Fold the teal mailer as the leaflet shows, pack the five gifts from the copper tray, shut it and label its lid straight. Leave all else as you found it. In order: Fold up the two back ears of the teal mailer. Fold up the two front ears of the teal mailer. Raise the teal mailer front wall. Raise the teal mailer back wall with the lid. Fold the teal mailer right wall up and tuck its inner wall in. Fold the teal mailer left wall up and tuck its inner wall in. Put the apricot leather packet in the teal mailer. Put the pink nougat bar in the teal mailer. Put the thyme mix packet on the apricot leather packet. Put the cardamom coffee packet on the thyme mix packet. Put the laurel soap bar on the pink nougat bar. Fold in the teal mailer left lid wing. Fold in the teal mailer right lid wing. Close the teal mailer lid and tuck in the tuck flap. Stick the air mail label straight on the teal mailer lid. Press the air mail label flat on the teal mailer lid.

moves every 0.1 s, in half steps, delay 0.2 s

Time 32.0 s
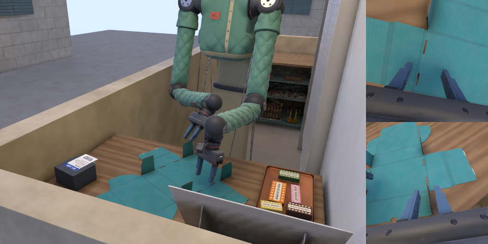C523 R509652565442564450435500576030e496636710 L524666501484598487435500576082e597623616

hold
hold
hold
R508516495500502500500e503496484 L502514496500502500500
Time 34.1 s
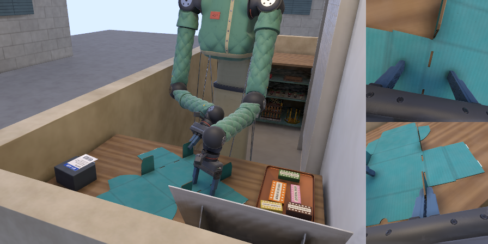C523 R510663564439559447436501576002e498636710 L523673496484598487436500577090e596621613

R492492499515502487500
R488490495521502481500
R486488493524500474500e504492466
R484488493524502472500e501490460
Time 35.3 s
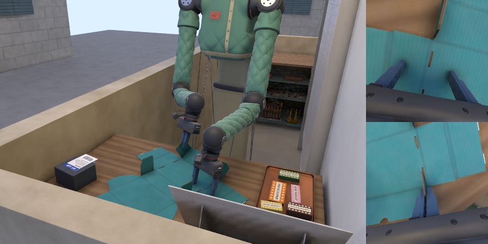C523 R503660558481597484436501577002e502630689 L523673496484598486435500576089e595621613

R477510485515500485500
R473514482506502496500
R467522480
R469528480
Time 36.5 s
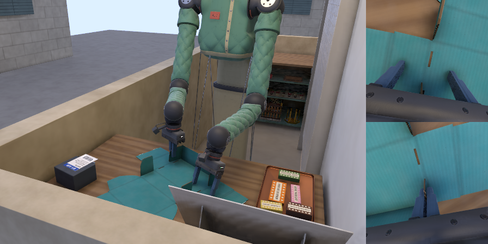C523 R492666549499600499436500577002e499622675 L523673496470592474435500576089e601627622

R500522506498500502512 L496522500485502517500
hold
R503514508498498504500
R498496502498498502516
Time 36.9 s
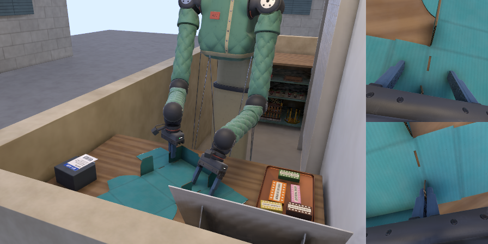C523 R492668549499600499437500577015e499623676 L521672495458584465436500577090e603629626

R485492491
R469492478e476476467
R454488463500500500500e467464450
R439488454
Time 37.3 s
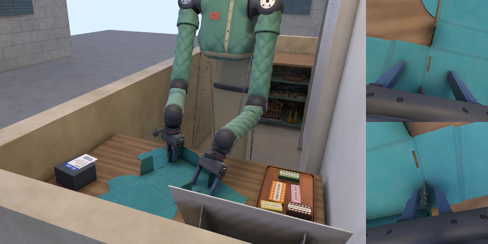C523 R490669548498600498436500577030e497622674 L521672495458584465436500577090e603629626

R437486450502500498500
R435486448
R437484450500500498500
R437486454500500498500
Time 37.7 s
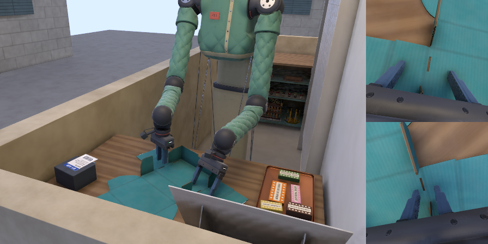C523 R477667537499600500436499577030e490612662 L521672495458584465436500577090e603629626

R452488463
R466490476500500500500
R483494489
hold
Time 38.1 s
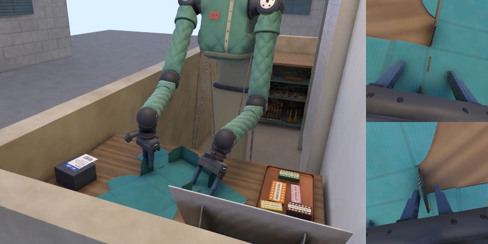C523 R465665527500600500436500577030e485602652 L521672495458584465436500577090e603630626

hold
R502496502500500500470
hold
hold
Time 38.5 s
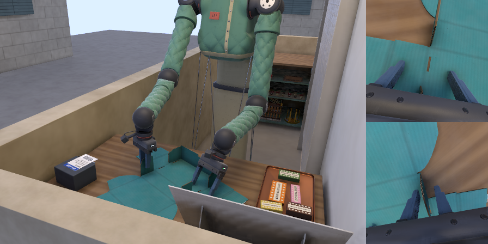C523 R464665527500600500436500577030e485602652 L521672495458584465436500577090e603630626

hold
hold
hold
L504522506
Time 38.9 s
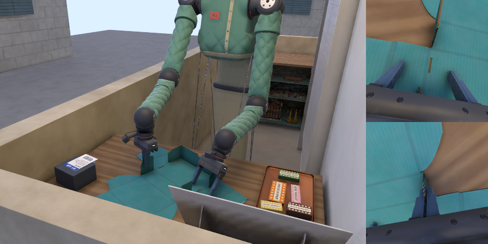C523 R465665526501600499435501576002e485602652 L521672495457583465436500577090e603630626

R492498504502502502507 L502524504
R492496503500500506500
R494494502497500510500
R496490506491500515500
R501486510483500521500
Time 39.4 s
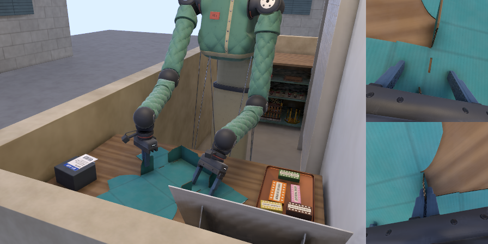C523 R465665526499600499435501576002e485602652 L521672495458584465437500577090e603629626

R507484516480500525500 L500524506
R511484519480500527500
R515484521478500529500
R519486521476500530500
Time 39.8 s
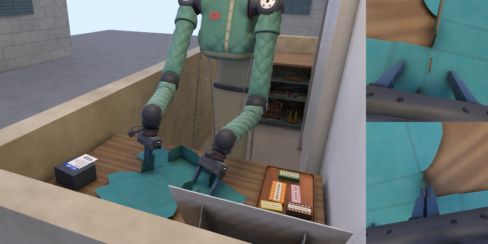C523 R466662528484598486435501576003e486612664 L521672495457583466437499578090e604630626

R523490523476500530500e499532552 L502524502
R528494524480498525500e499528546 L502524502
R530500526487498515500
R534506526
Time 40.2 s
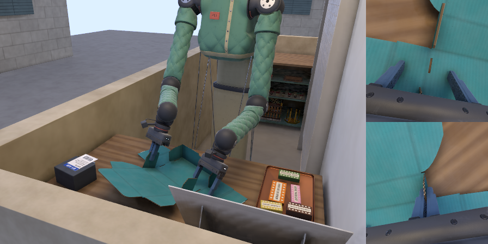C523 R470660532463588469436500577003e487621676 L521672495456583466438499578090e604629626

R536510524500496498507
R538514524
R535524522502496496507
R531530520
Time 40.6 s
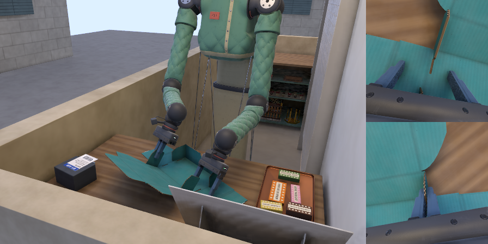C523 R475661537458584466436499577004e489624682 L522672495457583465438500578089e604629626

R527534516
R521534513
R515530509
R510528505
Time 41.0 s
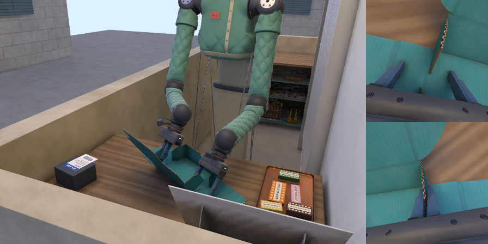C523 R480665541458584466436499577004e492626685 L522672495457583465437500578090e604629626

R508520501
hold
R502510500
hold
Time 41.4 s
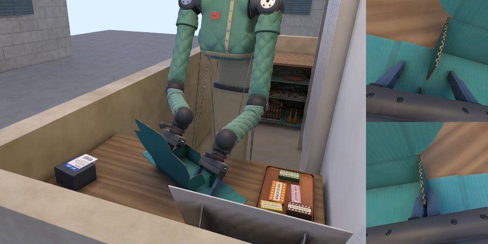C523 R482668542459584466436499577004e493627686 L522672495457583465437500578090e604629626

R502510500500498498507
R504514506500506498500
R507520510500514498500
R509522511
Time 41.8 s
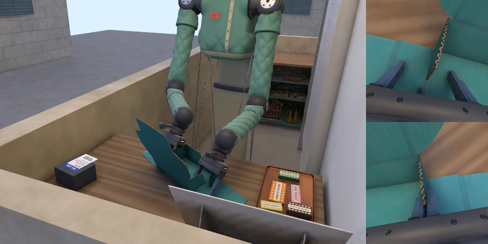C523 R482668542458584466436500577003e494627686 L522672495457583465437500578090e604629626

R507520512502504500507
R505518512
R505518510
R505518510
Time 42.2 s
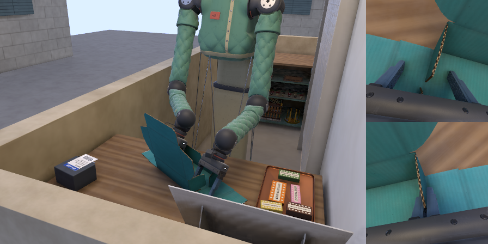C523 R483671543456584467441500581003e496628687 L522672495457583465437500578090e604630626

R503516510504502498507
hold
R503514508
hold
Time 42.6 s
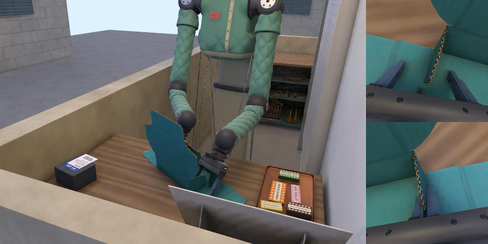C523 R484672544457584468441500581003e497628687 L522672495457583465437500578090e604629626

hold
R501514508502500500490 L496508504
L497494508e491504511
L495482510496504504500
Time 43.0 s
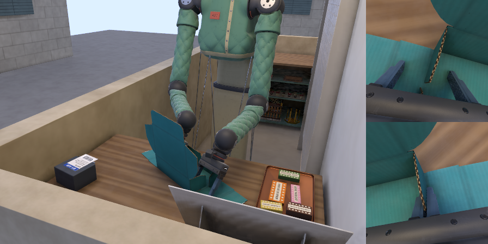C523 R484672544457585468441500581002e497628687 L522672495457583465437500578090e604630626

R501514508500502500500 L497474512496512504460
L501478510496508504460
L500488506498502502460
L498496504498500500460
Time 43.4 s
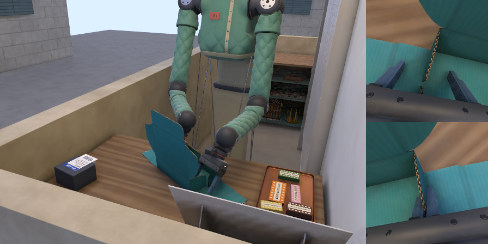C523 R484672544457585468441500581002e497629687 L521669497454582467441500581077e605630627

L498496502498500500460
L498498502500500500460
L500498502500500500460
L500498502500500500460
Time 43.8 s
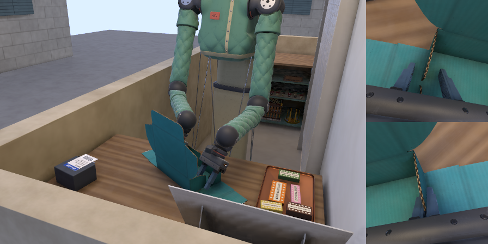C523 R484672544457585468441500581002e497628687 L521669497454582466441500581050e605630628

L500498502500500500467
hold
hold
hold
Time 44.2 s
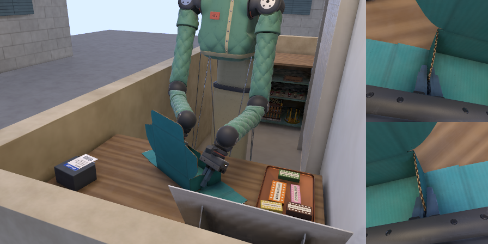C523 R484672544457585468441500581002e497628687 L521669497454582466441500581002e605630628

R501512508502500500520
R501508508
R501502508e495494490
Re495494490 L500510504
L502520506
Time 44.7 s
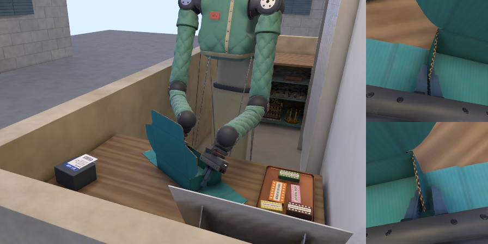C523 R484673544457585469441499581022e496629688 L521669496454582466441500581002e605630628

L504532506
R502492502 L504542508
R510456507504500494500 L505544508
R517420515507500490500
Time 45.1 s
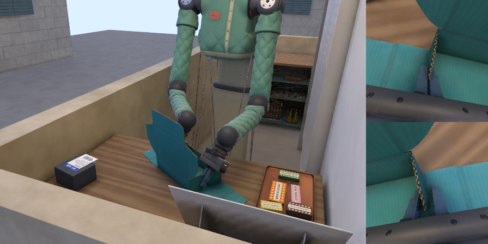C523 R484672545457585469441500581022e496628687 L521669496453581466441500581002e606630627

R516404523507502488500e497496490 L505544508
R510406535509502487478
R488438559509500489500
R465474580509500489500
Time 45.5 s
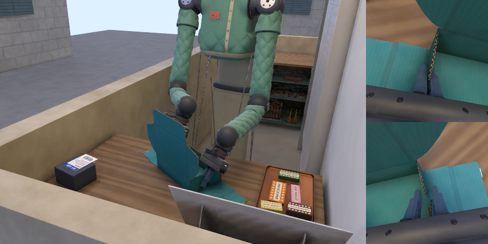C523 R488653550465590474441500581016e496628688 L522670497454582466441500581003e605630627

R447500588509500487500
R439512588509500487500
R435522586509500487500e462514561
R439528580509500489500e464510558
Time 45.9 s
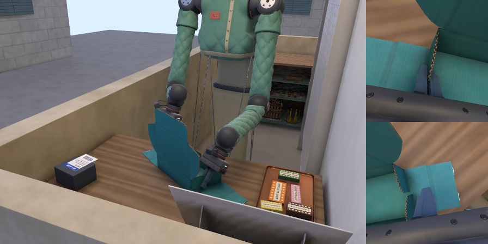C523 R478652568473594480441500581000e491632700 L522670497454582466441500581003e606630627

R450540563509500489500e475506546
R465554546507500492500
R480552527506500494500
R489546517506502494500
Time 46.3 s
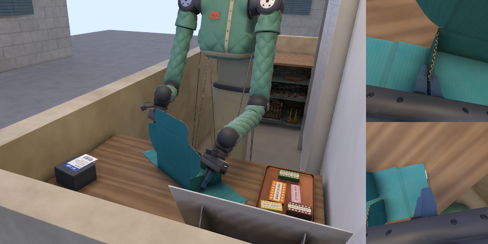C523 R467661582481597485441500581000e486635712 L522670497454582466441500581003e606630627

R496524506
hold
hold
hold
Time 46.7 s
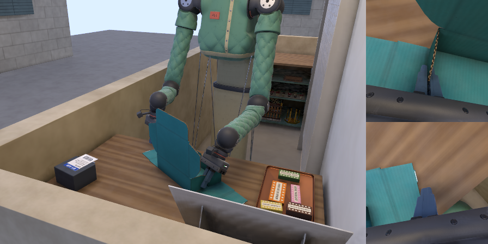C523 R465667584483598488441500581000e486635714 L522670497453582466441500581002e606630627

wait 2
R502498498
R502500498
hold
R502498500
hold
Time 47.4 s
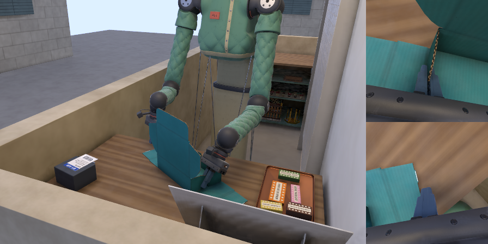C523 R465667584483598488441500581000e486635714 L522671497453582466441500581002e606630627

hold
R506518498 L500532506
R510536497 L501532508
R510534497
R506518496
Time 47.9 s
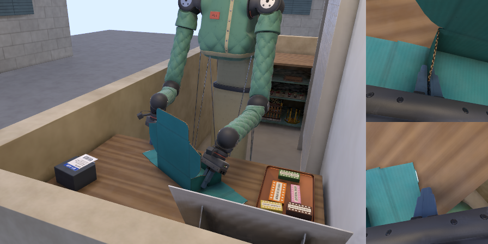C523 R466671583483598488442500581000e487635714 L522671497453582466441500581002e606630627

R506510494
R506504494 L501532508
R506502494
R505500492
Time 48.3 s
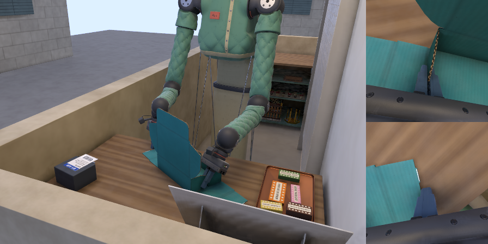C523 R467674582483598488442500581000e488635713 L522671497453582466441500581002e606630627

R506494494
R506486494
R507478492
R507470492
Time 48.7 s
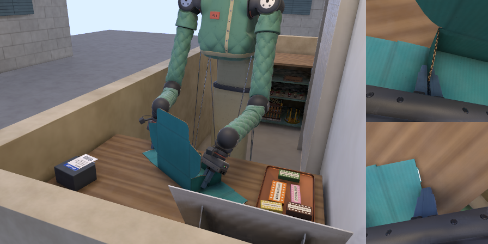C523 R468673582483598489442499581000e488635712 L522671497453582466441500581002e606630627

R511464487
R513464483
R517466479492500495500
R518468475485500489500
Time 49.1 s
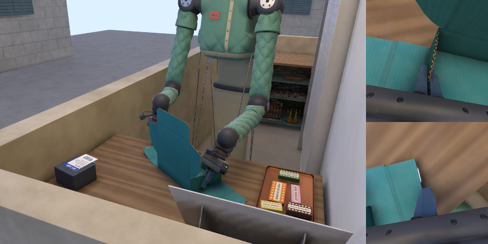C523 R469667580483598489442499581000e488634710 L522671497453582466441500581002e606630627

R520474473479500485500
R524480468475500484500e516504503
R528492462473500484500e520506503
R530504460475500484500e526506500
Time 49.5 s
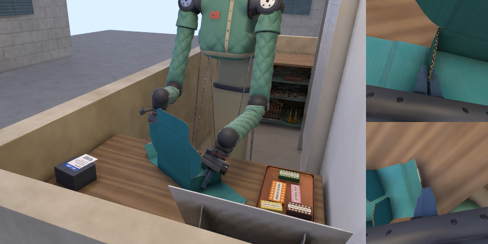C523 R472660575492597476442515580000e491635710 L522671497453582466441500581002e606630627

R524526470481500487500e524504500
R515544483e514502501
R510552493500500500500
R508558496508500505500
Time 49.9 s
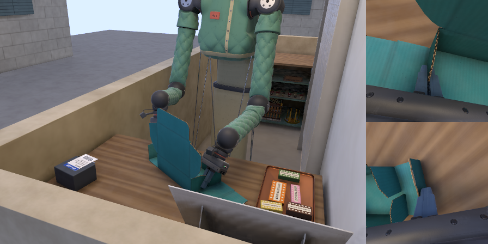C523 R477664569500593464444530577000e496636711 L522671497453582466441500581002e606630627

R504538494510500507500
R504518496510500507500
R506506496
R508496494
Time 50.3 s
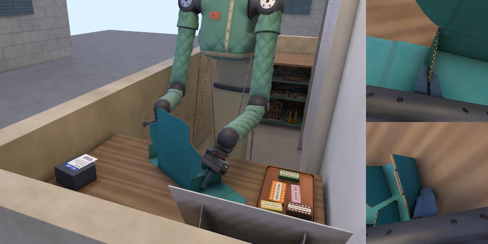C523 R477674568496596471443522579000e496636708 L522671497453582466441500581002e606630628

R508486494
R508472494500500500500
R509462491500500502500
R511454487502500502500
